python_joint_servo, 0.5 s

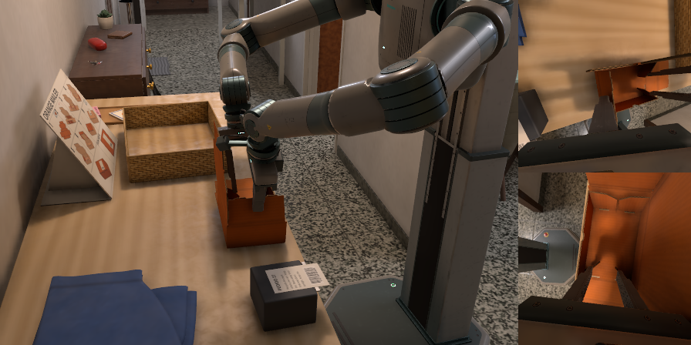R joints 66 28 -91 104 72 -72 -7, 510 -36 68, -6 21 -98, 99 -10 -9, 57. L joints 86 45 -111 109 90 -52 55, 537 166 124, -3 -32 -95, -10 -94 33, 0. Torso joints 802. Base. Camera 846 1262 788, -24 -86 -45, -96 27 0
right.servo_j([1.147, 0.488, -1.597, 1.824, 1.259, -1.259, -0.114])
right.gripper.move(0.057)
left.servo_j([1.495, 0.785, -1.941, 1.904, 1.570, -0.909, 0.963])
left.gripper.move(0.000)
torso.move(0.802)
base.move(0.000, 0.000, 0.000)

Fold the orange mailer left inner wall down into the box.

right.servo_j([1.133, 0.479, -1.615, 1.796, 1.251, -1.262, -0.123])
right.gripper.move(0.059)
left.servo_j([1.440, 0.763, -1.938, 1.862, 1.555, -0.868, 0.946])
left.gripper.move(0.031)
torso.move(0.800)
